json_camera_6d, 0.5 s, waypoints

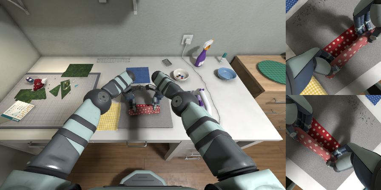R 71 88 752, -16 99 2, -3 -3 100, 6, tips 13 28 103, 18 47 105, 3 46 105, -10 44 102. L -48 96 748, 24 97 2, 2 1 -100, 5, tips 12 -28 105, 17 -47 105, 3 -46 106, -11 -47 102. Base. Head 0 52. Camera 815, 0 -61 -79
{"right": {"position": [0.071, 0.088, 0.752], "rotation": [-0.987, -0.160, -0.031, -0.026, -0.029, 0.999], "gripper": 0.006, "thumb": [0.013, 0.028, 0.103], "index": [0.018, 0.047, 0.105], "middle": [0.003, 0.046, 0.105], "ring": [-0.010, 0.044, 0.102]}, "left": {"position": [-0.048, 0.096, 0.748], "rotation": [0.970, -0.244, 0.020, 0.025, 0.014, -1.000], "gripper": 0.005, "thumb": [0.012, -0.028, 0.105], "index": [0.017, -0.047, 0.105], "middle": [0.003, -0.046, 0.106], "ring": [-0.011, -0.047, 0.102]}, "base": [0.000, 0.000, 0.000], "head": [0.001, 0.907]}

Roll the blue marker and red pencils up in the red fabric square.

{"right": {"position": [0.071, 0.089, 0.752], "rotation": [-0.987, -0.158, -0.027, -0.026, -0.008, 1.000], "gripper": 0.000, "thumb": [0.014, 0.042, 0.098], "index": [0.017, 0.038, 0.102], "middle": [0.004, 0.042, 0.103], "ring": [-0.010, 0.042, 0.101]}, "left": {"position": [-0.046, 0.096, 0.748], "rotation": [0.971, -0.239, 0.026, 0.027, 0.000, -1.000], "gripper": 0.000, "thumb": [0.015, -0.046, 0.097], "index": [0.017, -0.037, 0.101], "middle": [0.004, -0.039, 0.102], "ring": [-0.010, -0.045, 0.101]}, "base": [0.000, 0.000, 0.000], "head": [0.000, 0.907]}
